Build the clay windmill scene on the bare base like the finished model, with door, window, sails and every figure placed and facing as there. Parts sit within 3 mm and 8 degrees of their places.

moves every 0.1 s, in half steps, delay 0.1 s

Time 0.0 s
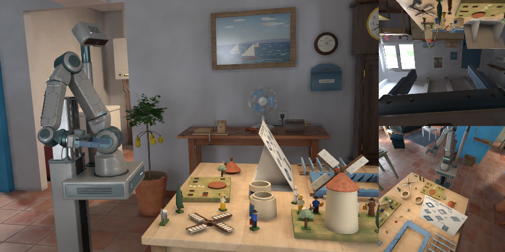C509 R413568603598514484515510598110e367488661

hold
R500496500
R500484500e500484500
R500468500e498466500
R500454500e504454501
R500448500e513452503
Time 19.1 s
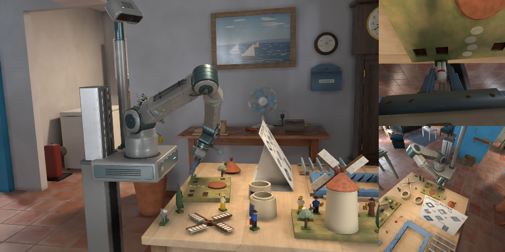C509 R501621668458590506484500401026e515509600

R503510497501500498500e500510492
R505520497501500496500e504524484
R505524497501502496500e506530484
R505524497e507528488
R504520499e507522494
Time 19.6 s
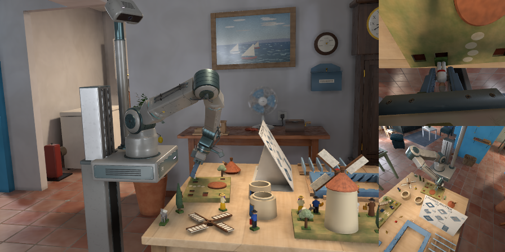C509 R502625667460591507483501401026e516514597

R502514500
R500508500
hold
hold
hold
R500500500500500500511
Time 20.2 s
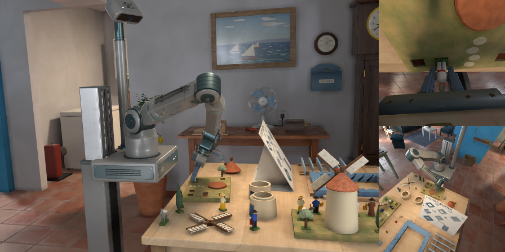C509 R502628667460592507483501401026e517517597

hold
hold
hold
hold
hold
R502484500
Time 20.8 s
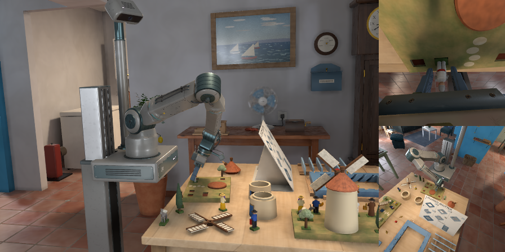C509 R502628667460591507483501401037e517517597

R508464498
R514436497
R516414496
R514400497
R508402498
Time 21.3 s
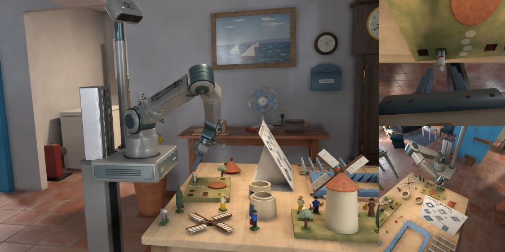C509 R505612666461592507483501401037e510509594

R504424499
R502452500
R500476500
R500492500500500500500
hold
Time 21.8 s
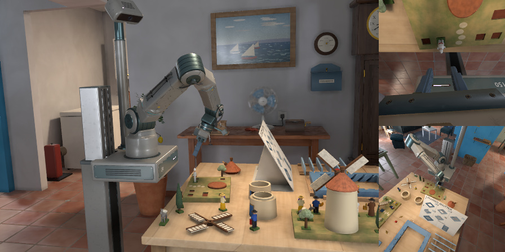C509 R506598666460592508483501401037e501499593

hold
B500500502
B500500509
B500500521
B501500533
R499500502 B501500543
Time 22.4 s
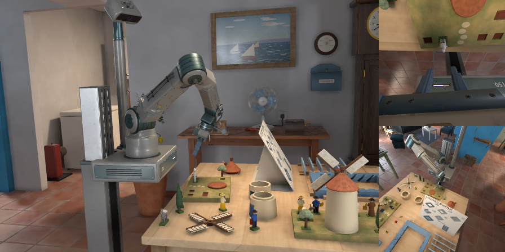C509 R505598669460592506487501401037e502499594

R499500502500498500500 B501500551
B501500559
B502500567
B502500572
B502500576
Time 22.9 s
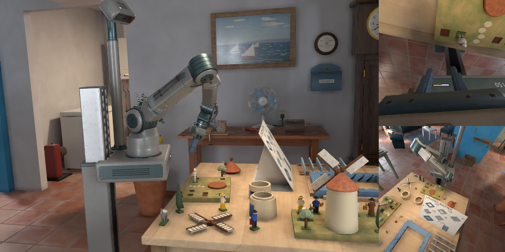C509 R501598685460592497509501400037e513499610

B501500579
B501500582
B502500582
B502500581
B501500577
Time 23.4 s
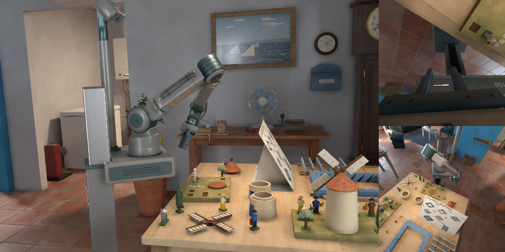C509 R489598704463592486538501407037e523499636

B501500572
B501500567
B501500560
B501500552
B501501542
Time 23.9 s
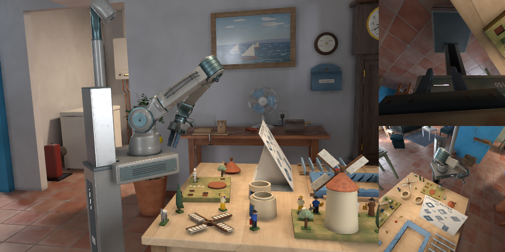C509 R476598717467592477560501420037e525499660

B500501532
R502500500 B500501522
B500501512
B497501500
B489501486
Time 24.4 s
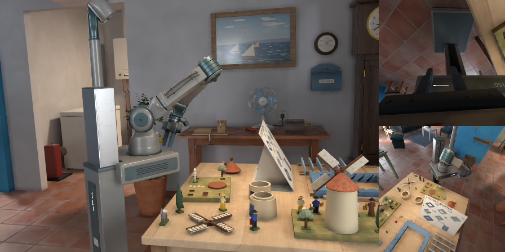C509 R470598721470592474567501425037e524499671

B478501472
R499498496500502500500 B468501463
B459502455
B452502445
B446503436
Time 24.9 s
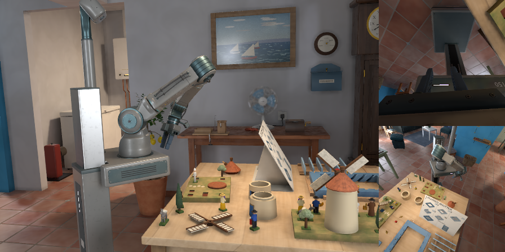C509 R467598706466591479555501416037e515499652

R500500498 B442503430
B439504426
B440504425
B442504427
B446503433
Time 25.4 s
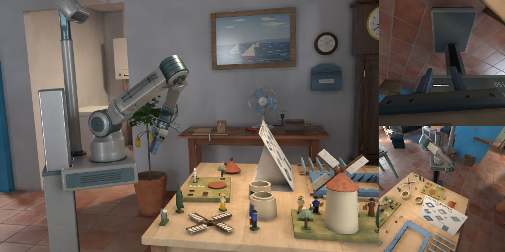C509 R452598680461592489530501405037e485499615

B451503440
B459502449
B468502460
R502500501 B478501474
B488500488
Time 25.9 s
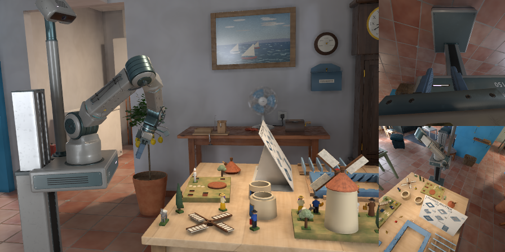C509 R438598664460592497510501401037e454499593

R500500502
hold
hold
R500500500
hold
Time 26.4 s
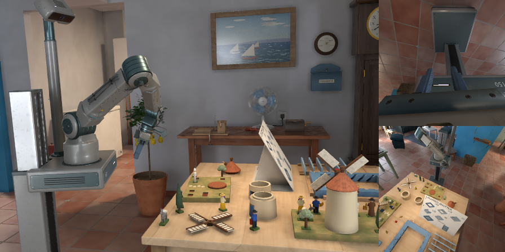C509 R436598664460592497510501400037e451499591

hold
hold
hold
hold
R510502491500506500504
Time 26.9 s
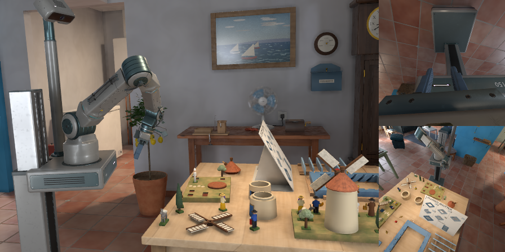C509 R436598664460592497509501400037e451499591

R522504482500514500500
R543506464500528500500
R560508452500542500500
R574512440500554500500
R581514436500564500500
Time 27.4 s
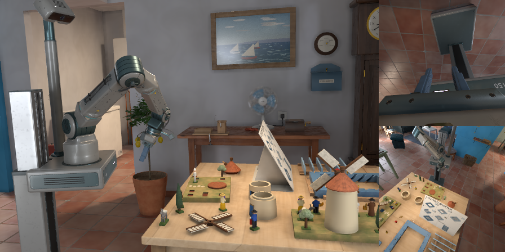C509 R447599655460591507485501401041e446499583

R583514436500570500500
R581512438498572500500e459510451
R578512441499570502500e464510457
R577512444500570500500
R575512444500570500500
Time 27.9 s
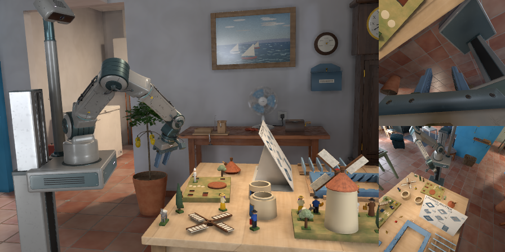C509 R468603638471591530429500430041e434501569

R574512442500570500500
R574512442500570500500
R576510442500570500500
R576510442500570500500
R575512438500570500500
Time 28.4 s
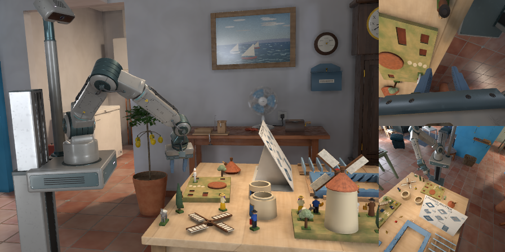C509 R487606622495591541401500488041e428501564

R576512435500570500500
R580512432500570500500
R583512429500570500500
R586514425498570500500
R588514422498566500500
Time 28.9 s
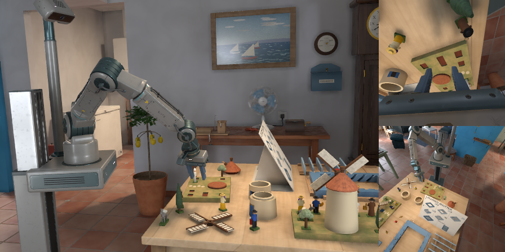C509 R508609603521591537414500550041e429501565

R585514427500560500500e530516511
R569514439500548500500e525524502
R550514454500534498500e521520503
R530516478498516499500
R513520493
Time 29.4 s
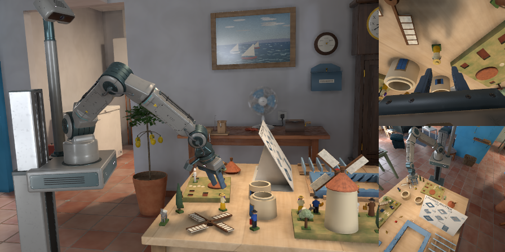C509 R526612587535590524443500582041e436505567

R504514501500500500500
hold
hold
hold
hold
R503510497
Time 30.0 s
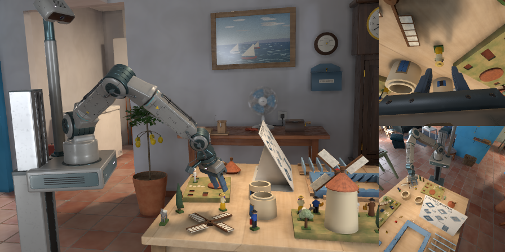C509 R527615587535591524444500583041e438507568

R507520496
R510536498
R510546499
R510554506
R510552506
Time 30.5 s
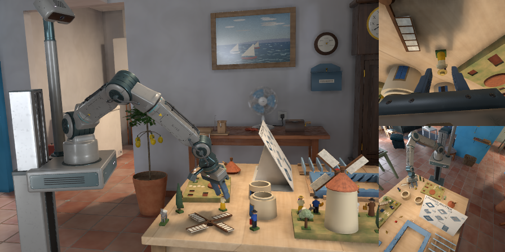C509 R529623586535591524444500583041e441512567

R507542504
R505526505
R502512501
R500504500
hold
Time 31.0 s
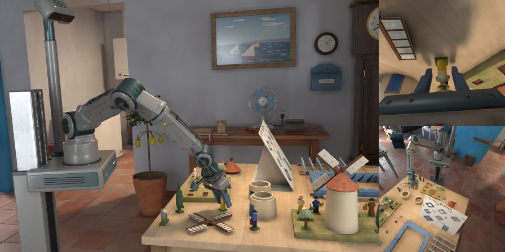C509 R530631587535591524444500583041e445519567

R500500500498500499460
hold
R500500502500500500500
hold
hold
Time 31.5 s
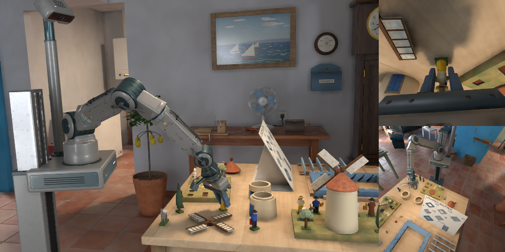C509 R530631587535591523444500583026e446519568

hold
R500486500
R498472500
R493466506500496500500
R487468514500488500500
R479474524500470500500
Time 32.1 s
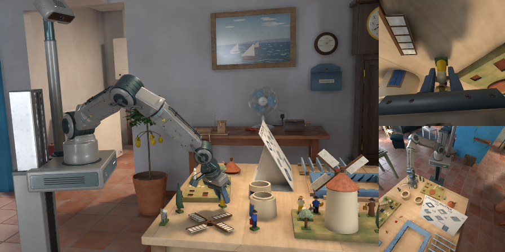C509 R530627588535591524443500582026e444515568

R471482534500452500500
R466488537502440500500
R465490540502432500500
R464490538500428500500
R464490536500428500500
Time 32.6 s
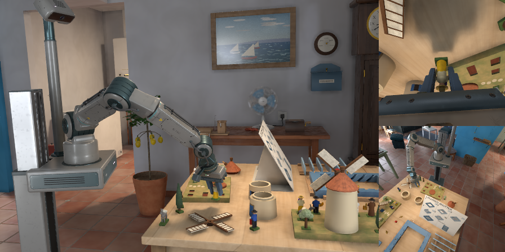C509 R522622596521591536413500550026e439519562

R465492534502428500500
R467492531502428500500
R467494531500428500500
R466494529500428500500
R466492527500428500500
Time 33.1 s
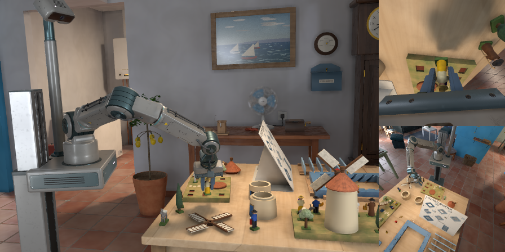C509 R513620605494591542401500486026e442526561

R466492527500428500500
R468494527500428498500
R468494527500428500500
R466492527500428500500
R464492528500430500500
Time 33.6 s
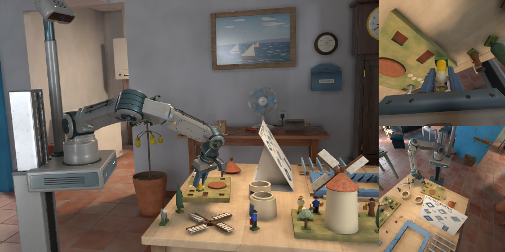C509 R504618612470591529431500427026e448528566

R464494528500436500500
R468496527500442500500
R473502523500458500500
R480508518500474500500
R490518509500488500500
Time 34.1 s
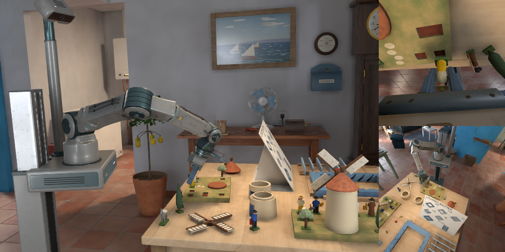C509 R496617620459591509479500402026e453526573

R497526503
R500520500
hold
R500500500
hold
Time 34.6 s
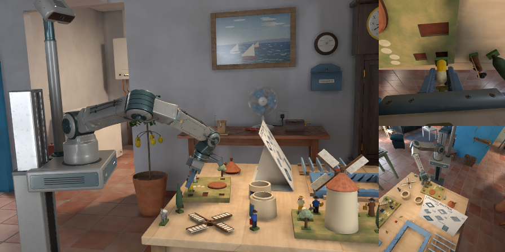C509 R495621621458591507484500401026e455529573

hold
R498510500
R498518499
R498524499
R498522499
R498518500
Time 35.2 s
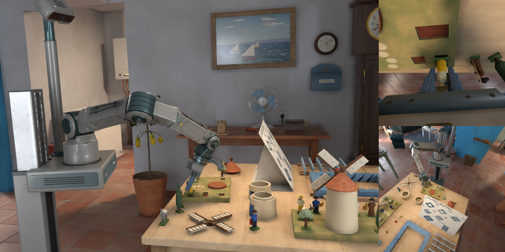C509 R494625621458591507484500401026e455530573

R500512500
R502508500
hold
hold
R500502500500502500511
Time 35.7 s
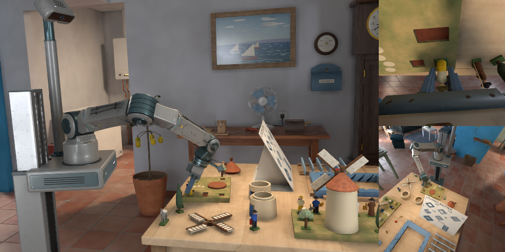C509 R494627620458591507484500401026e456532573

hold
hold
hold
hold
hold
R504484499
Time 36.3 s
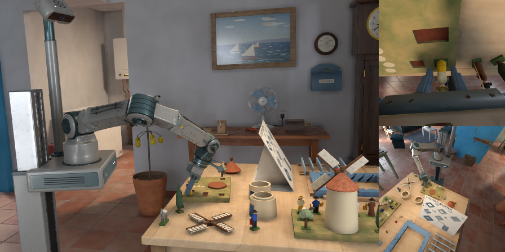C509 R494628620458591507484500401037e456532573

R508466500
R512446499
R514434497500498500500
R506442490500492500500
R494460485500484500500
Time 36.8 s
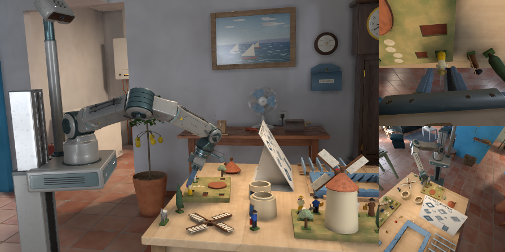C509 R497616620458591507485500401037e454527574

R487478481500466500500
R484488477500448500500
R482494478500436500500
R484496477500428500504
R485498475500426498500
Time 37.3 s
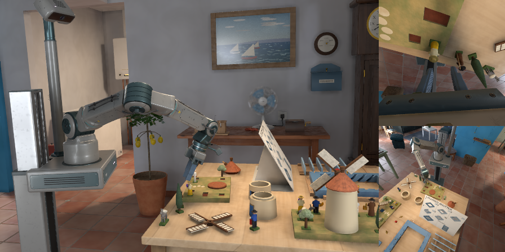C509 R493611614459591489526500404037e453522574

R486498477500426498500
R486500477500426500500
R486500479500426500500
R489500480500426500500
R489500480500426500500
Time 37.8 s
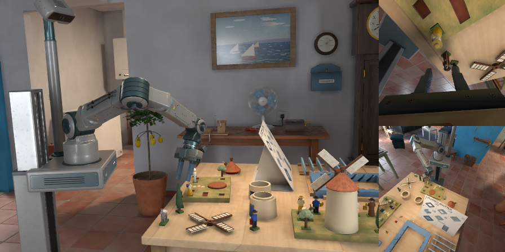C509 R489611609476591465582500442041e450518573

R487502481500428500500
R487502481502432500500
R488502485502444500500
R490504486500458500500
R493510489500474500500
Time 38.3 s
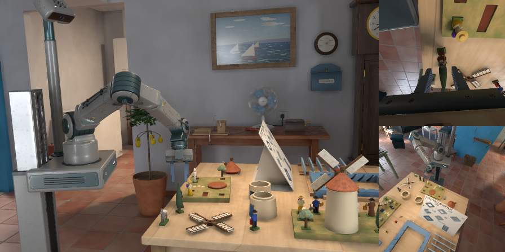C509 R486611604499591458600500498041e443513569

R496516491
R497514497500498500500
hold
hold
hold
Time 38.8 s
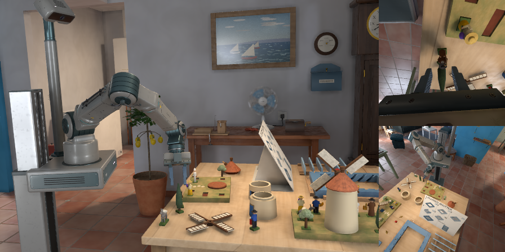C509 R486614603503591458600500507041e442513567

R502508493
R505520488500502500500
R505536486
R505548486
R503556487
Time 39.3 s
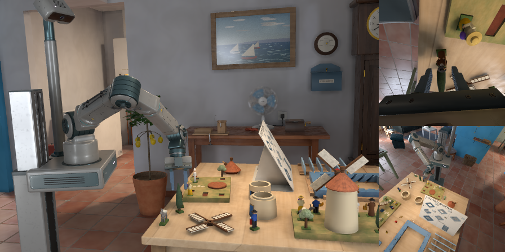C509 R486619600502591458600500506041e443516566

R501556487
R501544489
R500530494
R500514498
hold
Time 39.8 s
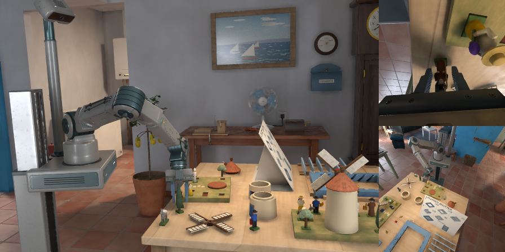C509 R487631597502591458600500506041e446525565

hold
R500500500502502500460
hold
R500500498500500500500
hold
hold
